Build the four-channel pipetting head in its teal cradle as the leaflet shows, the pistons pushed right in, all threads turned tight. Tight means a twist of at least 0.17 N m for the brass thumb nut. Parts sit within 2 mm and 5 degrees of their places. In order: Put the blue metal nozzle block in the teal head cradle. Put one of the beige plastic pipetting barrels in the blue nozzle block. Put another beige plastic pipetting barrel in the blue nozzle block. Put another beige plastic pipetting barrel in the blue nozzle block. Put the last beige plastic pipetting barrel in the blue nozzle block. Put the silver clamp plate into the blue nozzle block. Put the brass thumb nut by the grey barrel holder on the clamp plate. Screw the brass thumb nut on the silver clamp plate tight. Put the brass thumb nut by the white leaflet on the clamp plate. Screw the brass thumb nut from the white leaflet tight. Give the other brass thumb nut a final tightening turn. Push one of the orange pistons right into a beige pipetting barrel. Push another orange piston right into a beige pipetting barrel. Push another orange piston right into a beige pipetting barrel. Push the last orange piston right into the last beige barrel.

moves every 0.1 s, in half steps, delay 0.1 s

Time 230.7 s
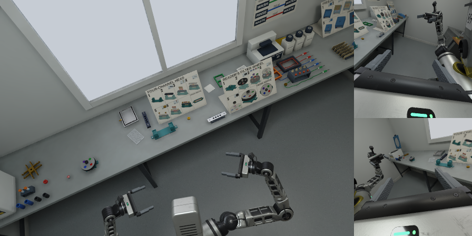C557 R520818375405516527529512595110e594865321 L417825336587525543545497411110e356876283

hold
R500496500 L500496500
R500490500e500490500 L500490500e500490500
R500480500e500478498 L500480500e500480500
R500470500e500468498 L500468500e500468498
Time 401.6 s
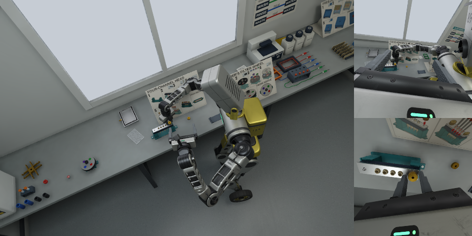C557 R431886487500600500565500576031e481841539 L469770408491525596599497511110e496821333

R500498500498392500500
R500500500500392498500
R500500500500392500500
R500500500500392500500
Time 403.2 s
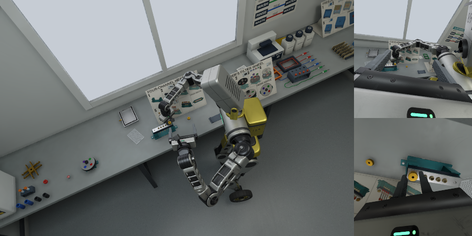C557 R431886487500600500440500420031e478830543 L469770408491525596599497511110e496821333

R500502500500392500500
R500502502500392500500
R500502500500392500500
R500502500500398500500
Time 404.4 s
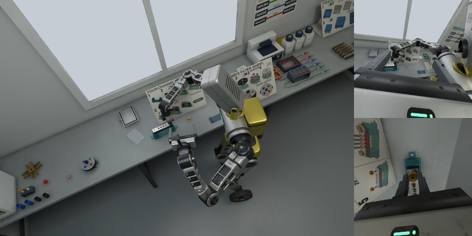C557 R431886487500600500552500415023e477827543 L469770408491525596599497511110e496821333

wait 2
R500500500500544500500
R500500500500588500500
R500500500500606500500
R500500500500608500500
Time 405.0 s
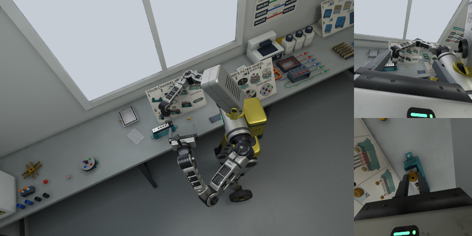C557 R431886487500600500514500401023e477828543 L469770408491525596599497511110e496821333

R500500500500608500500
R500500500500608500500
R500500500500608500500
R500500500500610500500
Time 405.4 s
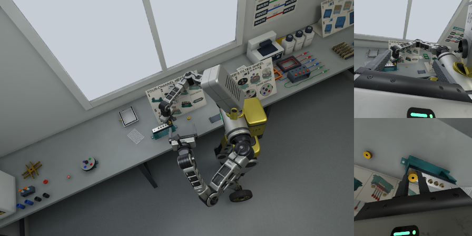C557 R431886487500600500438500421023e478830543 L469770408491525596599497511110e496821333

R500500500500610500500
R500500498500608498500
R500500498500608498500
R500500500500608500500
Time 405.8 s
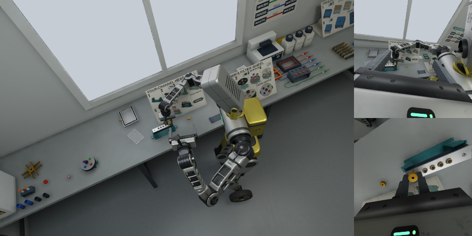C557 R431886487500600500401500490023e478832542 L469770408491525596599497511110e496821333

R500500500502608500500
R500500500502608500500
R500500500500608500500
R500500500500608500500
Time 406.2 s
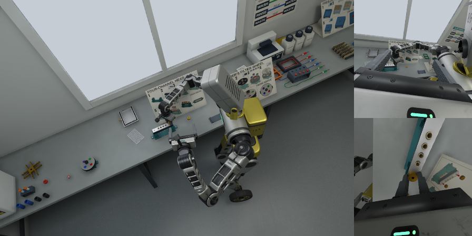C557 R431886487500600500424500565023e479834541 L469770408490525596599497511110e496821333

R500500500500608500500
R500500500500610500500
R500500500500610500500
R500500500500608500500
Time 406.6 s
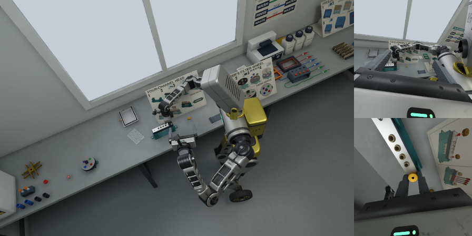C557 R431886487500600500494500600023e480837540 L469770408491525596599497511110e496821333

R500500500500608500500
R500502500500608500500
R500502500500608500500
R500502500500608500500
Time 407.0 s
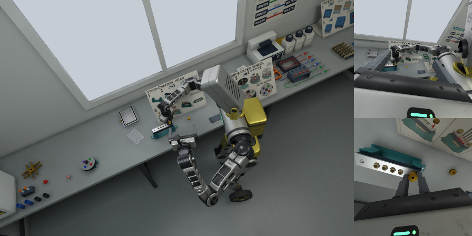C557 R431886487500600500567500574023e481840539 L469770408491525596599497511110e496821333

R500502500500608500500
R500502500500608500500e507526486
R500502500500608500500
R500502500500602500500
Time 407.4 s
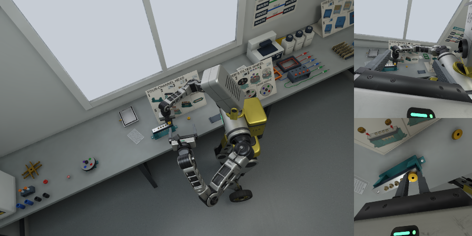C557 R431886487500600500600500503023e482845537 L469770408490525596599497511110e496821333

R500502500500564500500
R500502500500524500510
R500502500500504500508
R500500500
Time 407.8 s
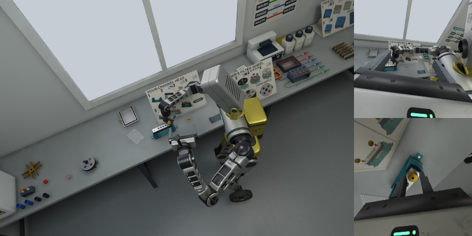C557 R431887487500600500594500465033e483848535 L469770408491525596599497511110e496821333

hold
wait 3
R500498500500456500500
R500496500500414500500
R500496500500398500500
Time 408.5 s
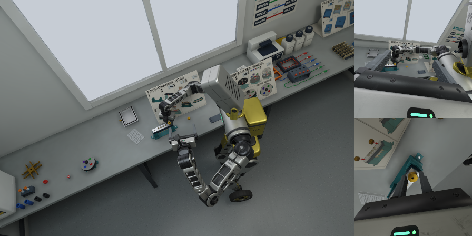C557 R431886487500600500597500477031e483847536 L469770408491525596599497511110e496821333

R500496500500398500500
R500498500500396500500
R500500500500396500500
R500500500500396500500
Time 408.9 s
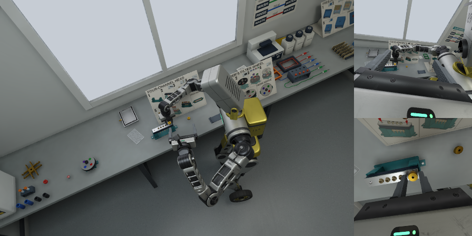C557 R431886487500600500587500550031e481842538 L469770408491525596599497511110e496821333

R500500500500396500500
R500500500500396500500
R500500502500396500500
R500500500498396500500
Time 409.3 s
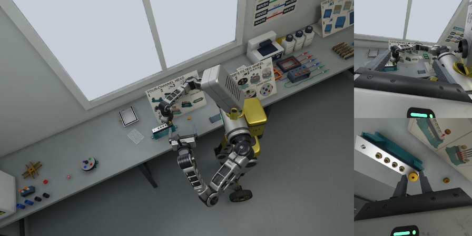C557 R431886487500600500527500596031e480839540 L469770408491525596599497511110e496821333

R500500500498398500500
R500500500500398500500
R500500500500396500500
R500498500500396500500
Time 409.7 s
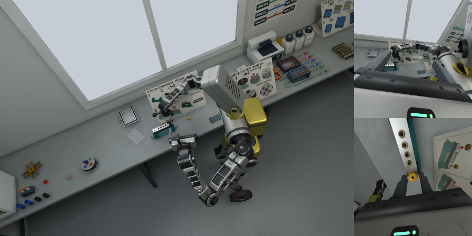C557 R431886487500600500453500588031e479836541 L469770408490525596599497511110e496821333

R500500500500396500500
R500500500500396500500
R500500500500396500500
R500500500500396500500
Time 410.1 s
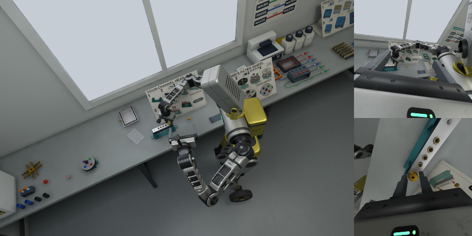C557 R431886487500600500405500530031e478833542 L469770408490525596599497511110e496821333

R498496502500402500500
R501478516500432500500
R503458536500462500505
R518460558500470500500
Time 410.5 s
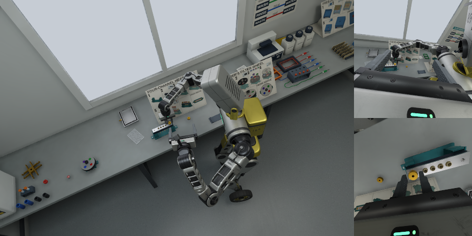C557 R431884489500600500406500465031e478830543 L469770408491525596599497511110e496821333

R537470572500466500500
R560480565500464500500
R577486547500464500500
R588500529500464500500
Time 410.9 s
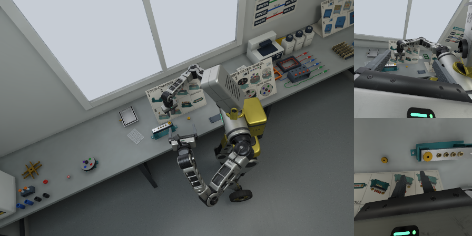C557 R439877502499600500418500443036e488823554 L469770408491525596599497510110e496821333

R590514518500464498500
R584536511500464498500
R571556510500464498500
R553572508500464498500
